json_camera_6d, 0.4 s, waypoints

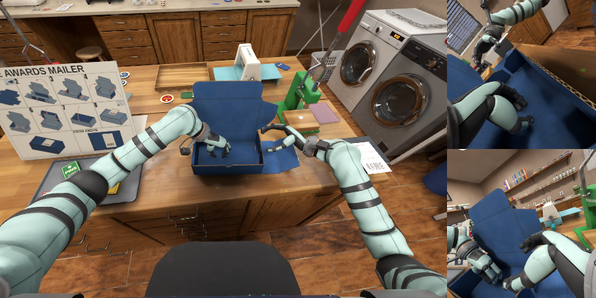R 138 -31 548, -94 24 24, -8 -85 52, 61, tips 11 2 104, 17 76 105, 3 76 106. L -18 23 625, 1 59 80, -100 8 -5, 19, tips 13 -24 103, 18 -56 105, 4 -57 105. Base. Head -1 49. Camera 531, 0 -59 -81
{"right": {"position": [0.138, -0.031, 0.548], "rotation": [-0.327, -0.470, -0.820, -0.084, -0.850, 0.520], "gripper": 0.061, "thumb": [0.011, 0.002, 0.104], "index": [0.017, 0.076, 0.105], "middle": [0.003, 0.076, 0.106]}, "left": {"position": [-0.018, 0.023, 0.625], "rotation": [0.099, 0.800, -0.591, -0.995, 0.083, -0.054], "gripper": 0.019, "thumb": [0.013, -0.024, 0.103], "index": [0.018, -0.056, 0.105], "middle": [0.004, -0.057, 0.105]}, "base": [0.000, 0.000, 0.000], "head": [-0.009, 0.859]}

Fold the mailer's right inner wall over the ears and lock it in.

{"right": {"position": [0.182, -0.035, 0.546], "rotation": [-0.546, -0.344, -0.764, -0.195, -0.834, 0.516], "gripper": 0.061, "thumb": [0.012, 0.003, 0.104], "index": [0.017, 0.076, 0.105], "middle": [0.003, 0.076, 0.106]}, "left": {"position": [-0.020, 0.028, 0.631], "rotation": [0.092, 0.811, -0.578, -0.996, 0.071, -0.058], "gripper": 0.023, "thumb": [0.012, -0.021, 0.104], "index": [0.018, -0.057, 0.106], "middle": [0.004, -0.057, 0.105]}, "base": [0.001, -0.001, 0.000], "head": [-0.011, 0.858]}
